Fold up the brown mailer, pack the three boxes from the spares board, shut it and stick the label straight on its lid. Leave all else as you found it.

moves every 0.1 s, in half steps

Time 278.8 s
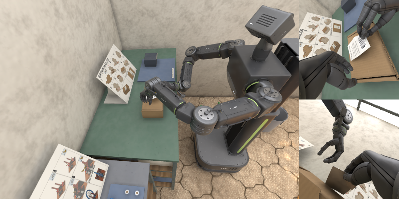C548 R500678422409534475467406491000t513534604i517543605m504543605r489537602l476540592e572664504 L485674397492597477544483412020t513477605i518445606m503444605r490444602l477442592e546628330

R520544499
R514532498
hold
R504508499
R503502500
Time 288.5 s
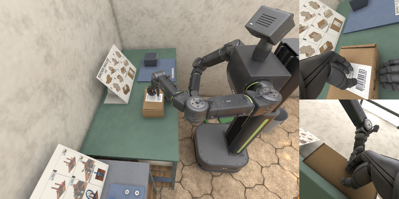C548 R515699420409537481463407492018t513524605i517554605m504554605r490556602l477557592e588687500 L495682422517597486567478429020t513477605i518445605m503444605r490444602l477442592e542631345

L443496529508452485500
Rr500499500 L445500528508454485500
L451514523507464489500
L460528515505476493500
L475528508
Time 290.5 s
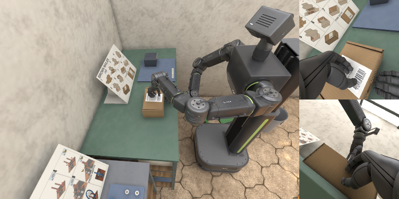C548 R515699420409537481464407492018t513524605i517554605m504554605r490555602l477557592e588687500 L497682420528596496581474447020t513477605i518445605m503443606r490444602l477442592e542631344

L405512467
L434524480
L463524490
L488516495
L517508496
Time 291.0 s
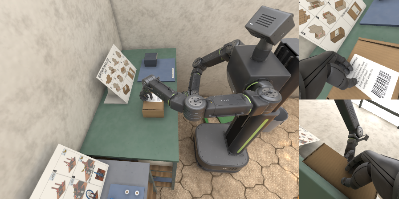C548 R515699420409537481464407492018t513524605i517554605m504554605r490555602l477557592e588687500 L484685416528596496581474447019t513477605i518445605m503446605r490444602l477442592e541633350

L547506494
L569506492
L580506490
L585506489m500498501
L586506491m500497501e512492449
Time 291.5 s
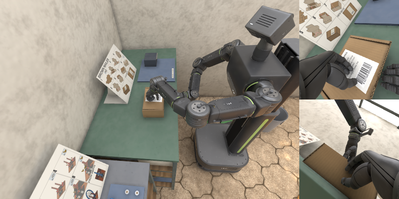C548 R515700420409537481464407492018t513524605i517554605m504554605r490555602l477557592e588687500 L495686415527596496581475447019t513477605i518445605m503446605r490444602l477442592e543632341

L586506491e511492454
L583506490e512488458
L562504493i500499500e508494472
L540504495
Lm500497502
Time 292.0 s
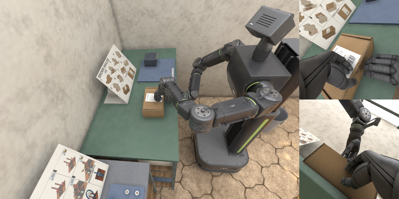C548 R515699420409537481464407492018t513524605i517554605m504554605r490555602l477557592e588687500 L508686413527596496581475447020t513477605i518444605m503445605r490444602l477442592e544630333

hold
hold
hold
L505482496m500497502
R506496501 L504462489501500502500t500503500i500498500m500494502r500498500l500498500
R524482506 L506446466506498508500
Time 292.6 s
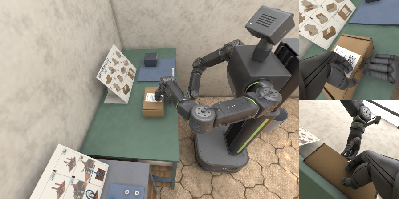C548 R515699420409537481463407492018t513524605i517554605m504554605r490555602l477557592e588687500 L508684412527596496581475447024t513478605i518443605m503441607r490443602l477441592e545630332

R542466519t500498500i500503500m499503500r500502500l500503500 L505442441510498515500m500499499
R547452547502500499500t500497500m499504500r500503500 L507448421514498520500t500504500i500497500m500499499r500496500l500496500
R537448573500500497500t500498500m500503500r500502500e530452577 L507454411516498523500t500502500i500498500m500501499r500498500l500498500
R524448594502500496500t500496500i500504500m500504500r500504500l500504500 L505460407516498523500t500505499i500495500m500497499r500495500l500495500
R518448605502500496500t500498500i500502500m500502500r500502500l500502500 L504462405515498524500t500501500i500498500m500499500r500499500l500499500e567498400
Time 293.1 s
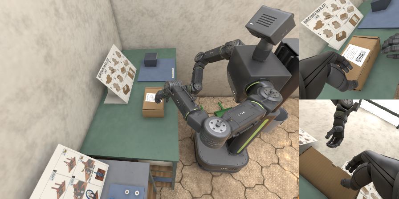C548 R522691431410539481462408491026t512520605i517559605m503559605r490559602l477561592e593681510 L508675398514599506584491447031t512483604i518439605m503439605r490438602l477437592e552628316

R516446609502500496500t500495500i500505500m500505500r500506500l500505500 L504462405515498524500t500505500i500495500m500495500r500495500l500495500
R517446611t500498500i500502500m500501500r500502500l500501500 L505462407516498526500t500502500i500498500m500498500r500498500l500498499
R517446611500500497500t500494500i500506500m500505500r500506500l500506500 L505462407518498524500t500506500i500494500m500494500r500494500l500494499
R516446612500500497500t500498500i500501500m500501500r500501500l500501500 L505464410516498523500
R516446612501500494500t500493500i500506500m500506500r500506500l500506500 L503474432511498517500l500496500
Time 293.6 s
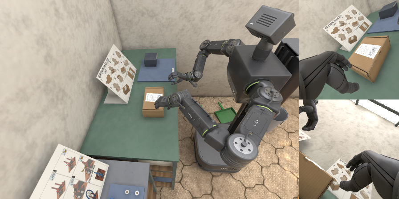C548 R525682450411541481460409491036t512515605i518564605m503563605r490564602l477566592e604666526 L508668382500599516585509448042t512488605i518433605m503433605r490433602l477431591e567629298

R515450608m500505500 L504484461
R511462579
hold
R503490519500502500500
hold
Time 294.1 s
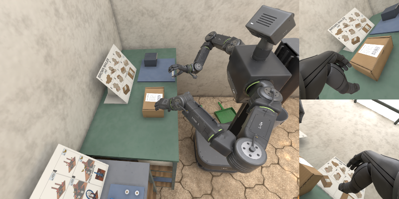C548 R527676464412544481457410491045t512510605i518568605m503568605r490568602l477570592e615653533 L508666377495598519585514449045t512489605i518432605m503432605r490432602l477429592e571630294

hold
L502498499
hold
hold
R504498502
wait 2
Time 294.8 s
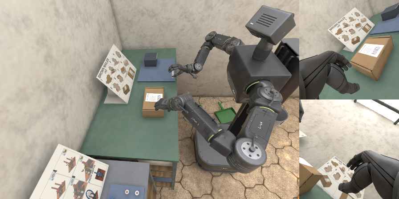C548 R527676464412544482457410491045t512510605i518568605m503568605r490568602l477570592e615653534 L508666377496598519585514449045t512489605i518432605m503432605r490432602l477429592e571630294

hold
hold
hold
hold
hold
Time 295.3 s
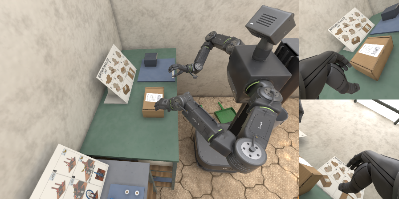C548 R527676464412544482457410491045t512510605i518568605m503568605r490568602l477570592e615653534 L508666377496598519585514449045t512489605i518432605m503432605r490432602l477429592e571630294

hold
hold
hold
hold
hold
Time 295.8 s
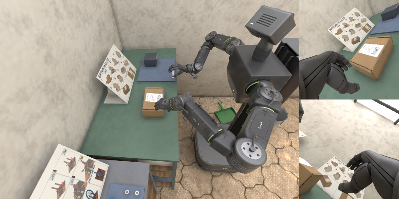C548 R527676464412544482457410491045t512510605i518568605m503568605r490568602l477570592e615653534 L508666377496598519585514449045t512489605i518432605m503432605r490432602l477429592e571630294

done
